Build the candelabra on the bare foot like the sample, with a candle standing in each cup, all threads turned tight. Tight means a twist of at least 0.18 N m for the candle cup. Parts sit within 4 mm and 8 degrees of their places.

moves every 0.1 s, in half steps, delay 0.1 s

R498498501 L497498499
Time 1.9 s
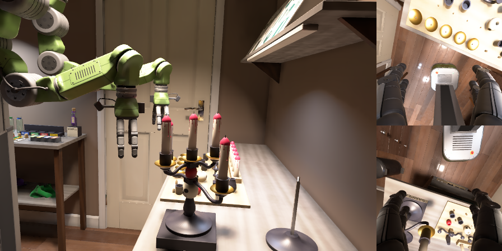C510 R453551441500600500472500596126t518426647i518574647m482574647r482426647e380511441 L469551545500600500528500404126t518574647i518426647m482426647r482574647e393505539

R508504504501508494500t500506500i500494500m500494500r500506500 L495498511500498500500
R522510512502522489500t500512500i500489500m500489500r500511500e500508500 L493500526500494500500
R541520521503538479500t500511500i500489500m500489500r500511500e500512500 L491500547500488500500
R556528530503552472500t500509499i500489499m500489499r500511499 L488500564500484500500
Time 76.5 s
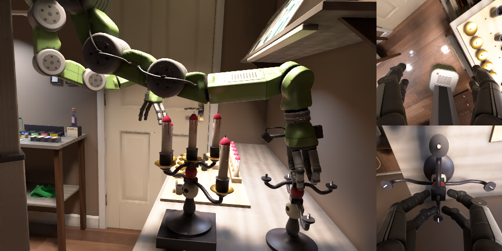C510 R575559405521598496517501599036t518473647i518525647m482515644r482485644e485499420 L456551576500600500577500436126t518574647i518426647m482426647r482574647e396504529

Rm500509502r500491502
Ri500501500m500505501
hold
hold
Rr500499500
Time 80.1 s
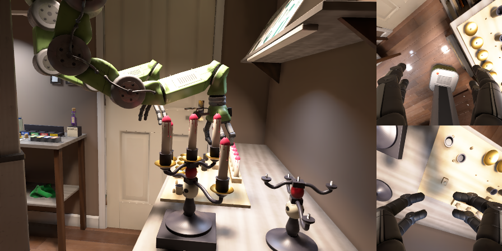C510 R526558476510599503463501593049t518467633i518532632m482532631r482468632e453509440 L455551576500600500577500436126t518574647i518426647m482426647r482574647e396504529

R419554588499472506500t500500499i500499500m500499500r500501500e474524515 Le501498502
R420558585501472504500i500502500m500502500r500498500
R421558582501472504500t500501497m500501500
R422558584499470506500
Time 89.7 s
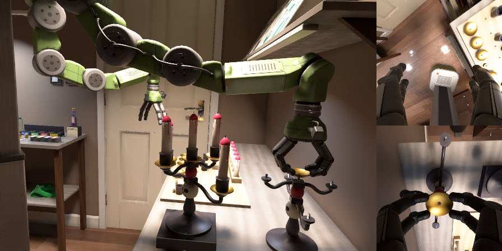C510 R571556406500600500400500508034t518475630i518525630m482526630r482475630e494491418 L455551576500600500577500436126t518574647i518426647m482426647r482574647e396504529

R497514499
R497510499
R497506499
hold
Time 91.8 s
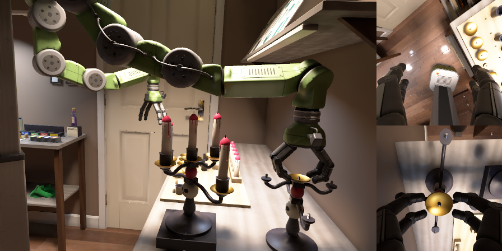C510 R571559406500600500400500509049t518468631i518532631m482532631r482468631e494492418 L456551576500600500577500436126t518574647i518426647m482426647r482574647e396504529

R497498502500510500500t500488514i500509513m500510513r500491513
Ri500508508m500508508r500492508
hold
Ri500502501
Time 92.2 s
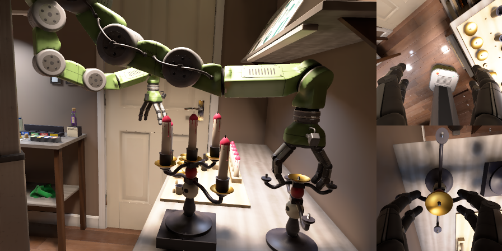C510 R571559406500600500401500514073t518456646i518545646m482545646r482455646e494492418 L456551576500600500577500436126t518574647i518426647m482426647r482574647e396504529

R497506499
R497514499t500499500
R496518501
R496516501
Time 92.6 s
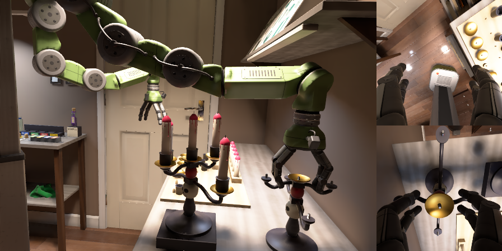C510 R571561406500600500401500514075t518455646i518546647m482546646r482454647e495492418 L455551576500600500577500436126t518574647i518426647m482426647r482574647e396504529

R496510501499494498500
R497502499499488498500
R496498501500486500500
R496496501500488500500
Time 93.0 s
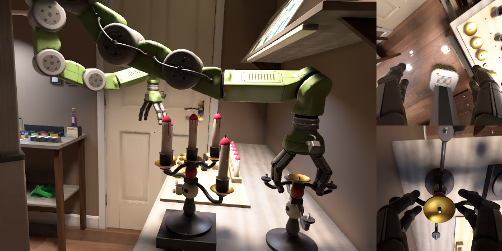C510 R571563406500600500400500509076t518454646i518546647m482546646r482454647e494493418 L456551576500600500577500436126t518574647i518426647m482426647r482574647e396504529

hold
hold
hold
R496472501500506500500
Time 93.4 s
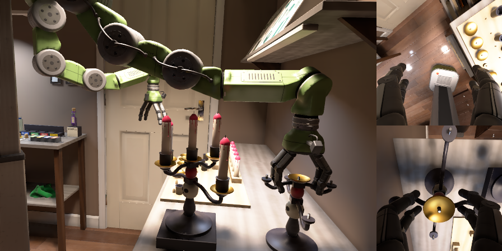C510 R571563406500600500400500505076t518454646i518546647m482546646r482454647e495493418 L456551576500600500577500436126t518574647i518426647m482426647r482574647e396504529

R496448501500510500500
R497438499500508500500
R496448501500504500500
R496468501
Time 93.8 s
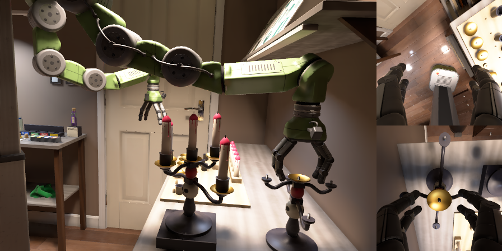C510 R571554406500600500400500510076t518454646i518546647m482546646r482454647e494492418 L455551576500600500577500436126t518574647i518426647m482426647r482574647e396504529

hold
hold
hold
Rt500499500
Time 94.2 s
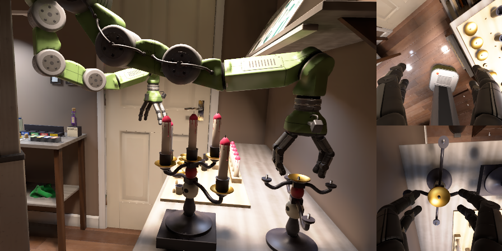C510 R571552406500600500401500510076t518454646i518546647m482546646r482454647e494490418 L455551576500600500577500436126t518574647i518426647m482426647r482574647e396504529

Rt500495501i500504501m500504501r500496501
R496496501t500490502i500513502m500513502r500487502
Rt500480502i500521501m500521501r500478501
Rt500479500i500523499m500521499r500478499
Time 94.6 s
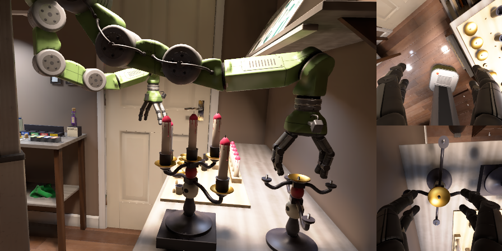C510 R571552406500600500401500510085t518449648i518551648m482551648r482449648e494490418 L456551576500600500577500436126t518574647i518426647m482426647r482574647e396504529

Rt500484498m500516498r500485498
Rt500492498
Rt500496498
Rt500498500
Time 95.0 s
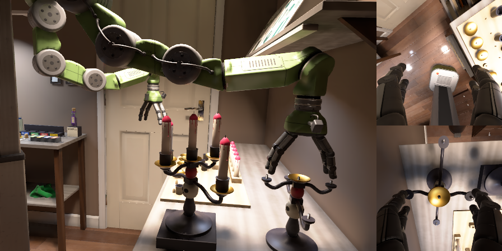C510 R571552406500600500401500510126t518428647i518573647m482574646r482427647e494490418 L456551576500600500577500436126t518574647i518426647m482426647r482574647e396504529

Rt500499500
R493496504t500505500i500498500m500496500r500502500
R481496522500502500500t500512500i500492500m500491500r500508500
R465496548t500512500i500488500m500488500r500511500
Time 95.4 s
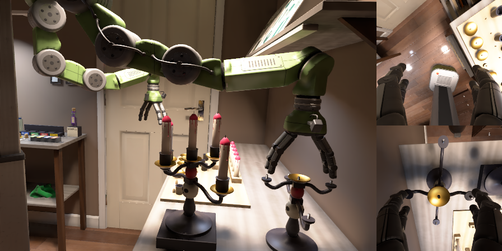C510 R570552406500600500401500510126t518429647i518572647m482572647r482428647e494491418 L456551576500600500577500436126t518574647i518426647m482426647r482574647e396504529

R445498576500504500500t500510500i500489500m500488500r500511500
R431496595500506500500t500506500i500490500m500488500r500510500
R422498606500508500500t500505500i500489500m500488500r500510500
R420500607501508502500t500504500i500489500m500488500r500510500
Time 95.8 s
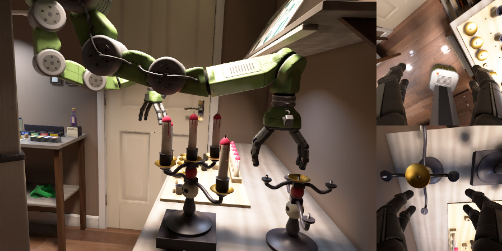C510 R559551422501600499401501514100t518442647i518558647m482557647r482442647e484497425 L456551576500600500577500436126t518574647i518426647m482426647r482574647e396504529

R420504607501510502500t500505500i500490500m500488500r500510500
R420508607501510502500t500507500i500489500m500488500r500510500
R419514605501512502500t500508500i500489500m500488500r500511500
R418518604501514502500t500508500i500489500m500488500r500511500
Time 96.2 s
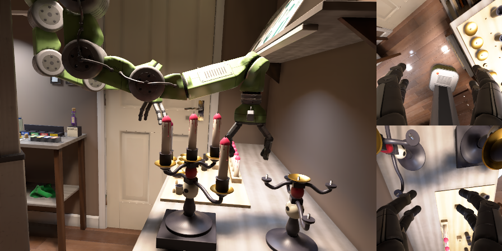C510 R544552444501600499402501520080t518449647i518545647m482542647r482454647e469503433 L455551576500600500577500436126t518574647i518426647m482426647r482574647e396504529

R417526602501518502500t500508500i500488500m500495500r500511500
R417536599502522503500t500509500i500495500m500495500r500510500
R417548592502528503500t500508500i500495500m500496500r500505500
R422554584503536501500t500511500i500497500r500504500
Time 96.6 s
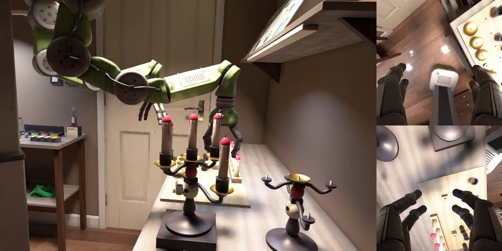C510 R527558464500600499406501534059t518459647i518534647m482534647r482466647e456506438 L455551576500600500577500436126t518574647i518426647m482426647r482574647e396504529

R433552565502548499500t500503499i500492498m500494499r500507498
R448546547503556501500t500501500i500498500m500499500r500502500
R459546532503556501500t500501500i500499500m500499500r500501500
R460550527501548502500t500507499i500494499m500494499r500506499
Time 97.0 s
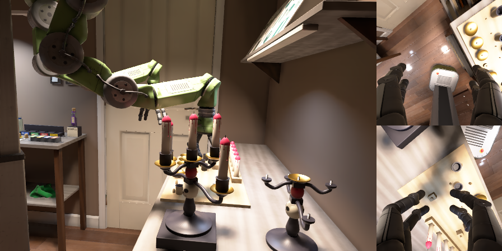C510 R515569477500600500423501563049t518465647i518530646m482530646r482470646e447509439 L455551576500600500577500436126t518574647i518426647m482426647r482574647e396504529

R454556531500530500500t500502500i500501500m500501500r500499500
R449558539502514499500t500502500
R454550536
R466534525
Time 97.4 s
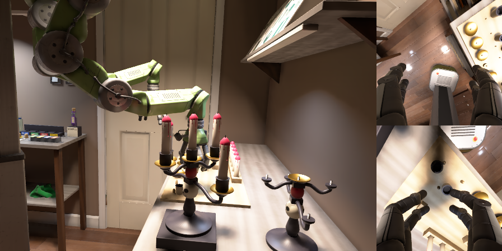C510 R506581483500600499436501577045t518469647i518530647m482530646r482470647e443512439 L455551576500600500577500436126t518574647i518426647m482426647r482574647e396504529

R482516512500498500500
hold
hold
hold
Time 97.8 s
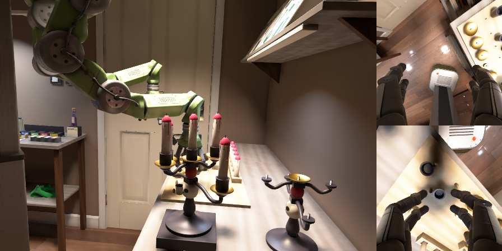C510 R502584486500600499436501577046t518469647i518531647m482531646r482469647e441513439 L455551576500600500577500436126t518574647i518426647m482426647r482574647e396504529

hold
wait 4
R501500497
hold
hold
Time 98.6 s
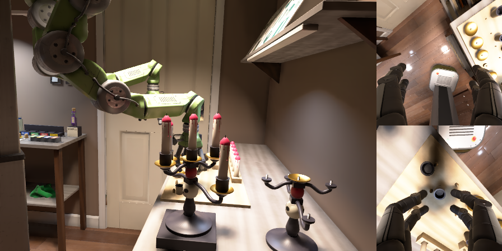C510 R503584486500600500436501576046t518469647i518531647m482531646r482469647e441514439 L455551576500600500577500436126t518574647i518426647m482426647r482574647e396504529

hold
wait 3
R497520499501500502500t500505500i500495500m500495500r500505500
R496542501t500508500i500492500m500493500r500508500
R496550501t500512500i500488500m500488500r500512500
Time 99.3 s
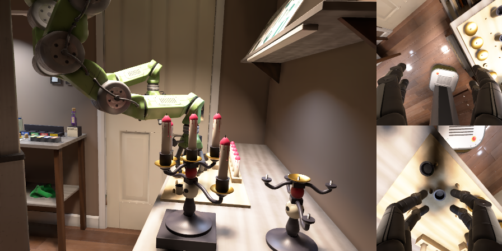C510 R503587486499600500436500577041t518472647i518529647m482529646r482471647e442514439 L455551576500600500577500436126t518574647i518426647m482426647r482574647e396504529

R497542499t500512500i500488500m500488500r500512500
R499526498t500512500i500488500m500488500r500512500
Rt500502499i500497499m500498499r500503499
Rt500505498i500492497m500493497r500508497
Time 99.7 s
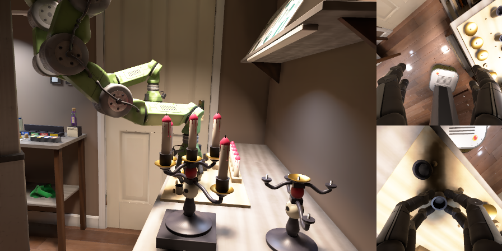C510 R503594486499600500436500576013t518486647i518515647m482515647r482485647e442516440 L455551576500600500577500436126t518574647i518426647m482426647r482574647e396504529

Rt500503500i500496500m500496500r500504500
R497498499t500502500i500497500m500497500r500503500
Rt500502499i500496499m500496499r500504499
hold
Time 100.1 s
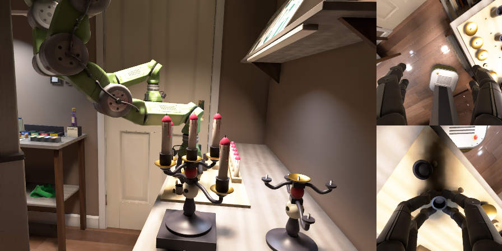C510 R502594486500600500436500576008t518488646i518512646m482512646r482488646e442516440 L455551576500600500577500436126t518574647i518426647m482426647r482574647e396504529

Rt500504499i500494498m500495499r500506498
Rm500496499
Ri500496499
hold
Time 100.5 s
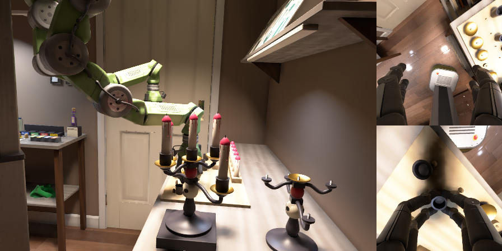C510 R502594486500600500436500576005t518489645i518510645m482511645r482490645e442516440 L455551576500600500577500436126t518574647i518426647m482426647r482574647e396504529

Rt500503499i500496499m500496499
hold
Ri500495498
hold
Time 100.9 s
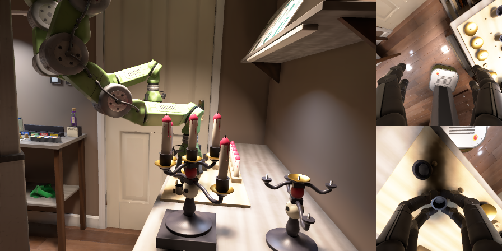C510 R502594486500600500436500576004t519490646i518510646m482510645r482490645e442516440 L455551576500600500577500436126t518574647i518426647m482426647r482574647e396504529

hold
R508478504
R521454510
R543432521
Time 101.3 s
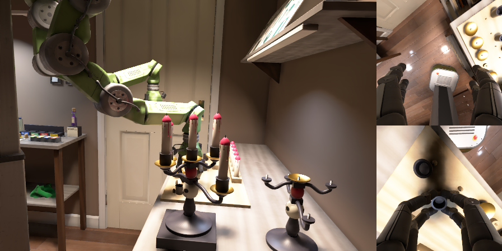C510 R503593486499600500436500576004t519490646i518510646m482510645r482490646e443516440 L455551576500600500577500436126t518574647i518426647m482426647r482574647e396504529

R561426526500498500500
R586432527500492500500
R599448518500484500500
R609464494500482500500
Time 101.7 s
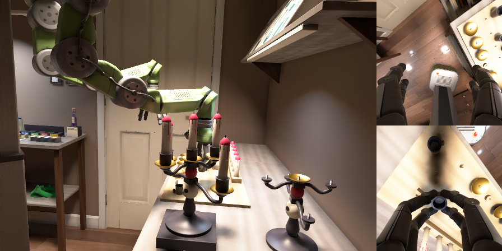C510 R518578492499600500433500574004t519490646i518510646m482510645r482490646e453510447 L455551576500600500577500436126t518574647i518426647m482426647r482574647e396504529

R612470470502482499500
R610472448501486497500
R605472434501488497500
R593470420499490498500
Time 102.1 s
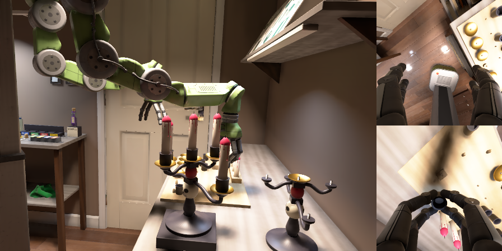C510 R541573485499600500425499566004t519490646i518510646m482510645r482490646e470503451 L456551577500600500577500436126t518574647i518426647m482426647r482574647e396504529

R584466410499488498500
R570464400501488497500
R558462393501486497500
R548460388499484498500
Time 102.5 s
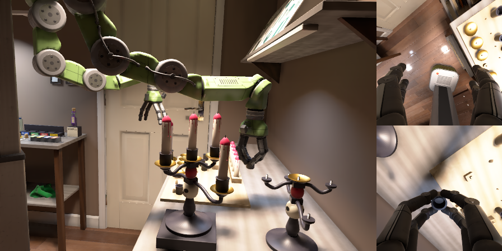C510 R558566467500600501419499559004t519490646i518510645m482510645r482490646e483497446 L456551576500600500577500436126t518574647i518426647m482426647r482574647e396504529

R539458387499482498500
R536460384499482498500
R532460382499482498500
R528460384499484498500
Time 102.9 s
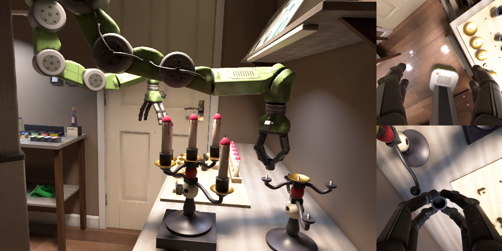C510 R567558443500600501413500549004t519490646i518510645m482510645r482490646e489493436 L455551576500600500577500436126t518574647i518426647m482426647r482574647e396504529

R523460388500484500500
R520462400500484500500
R515468415497486499500
R509476434497490499500
